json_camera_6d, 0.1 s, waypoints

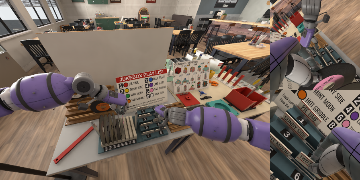R 159 186 597, 13 69 72, -37 -64 68, 0, tips 15 40 124, 20 54 126, 4 53 124, -12 50 122. L -70 113 458, 5 73 68, -99 14 -7, 0, tips 16 -41 124, 22 -53 125, 5 -53 124, -12 -52 121. Base. Head 6 42. Camera 641, 0 -74 -67
{"right": {"position": [0.159, 0.186, 0.597], "rotation": [-0.921, 0.349, -0.174, -0.370, -0.637, 0.677], "gripper": 0.000, "thumb": [0.015, 0.040, 0.124], "index": [0.020, 0.054, 0.126], "middle": [0.004, 0.053, 0.124], "ring": [-0.012, 0.050, 0.122]}, "left": {"position": [-0.070, 0.113, 0.458], "rotation": [0.144, 0.668, -0.730, -0.988, 0.138, -0.069], "gripper": 0.000, "thumb": [0.016, -0.041, 0.124], "index": [0.022, -0.053, 0.125], "middle": [0.005, -0.053, 0.124], "ring": [-0.012, -0.052, 0.121]}, "base": [0.000, 0.000, 0.000], "head": [0.107, 0.739]}

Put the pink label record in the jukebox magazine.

{"right": {"position": [0.161, 0.190, 0.600], "rotation": [-0.910, 0.373, -0.180, -0.392, -0.638, 0.662], "gripper": 0.000, "thumb": [0.016, 0.054, 0.119], "index": [0.021, 0.045, 0.123], "middle": [0.004, 0.051, 0.123], "ring": [-0.013, 0.049, 0.121]}, "left": {"position": [-0.071, 0.113, 0.459], "rotation": [0.144, 0.668, -0.730, -0.988, 0.138, -0.069], "gripper": 0.000, "thumb": [0.017, -0.056, 0.118], "index": [0.020, -0.045, 0.122], "middle": [0.005, -0.050, 0.123], "ring": [-0.012, -0.049, 0.121]}, "base": [0.000, 0.000, 0.001], "head": [0.106, 0.738]}
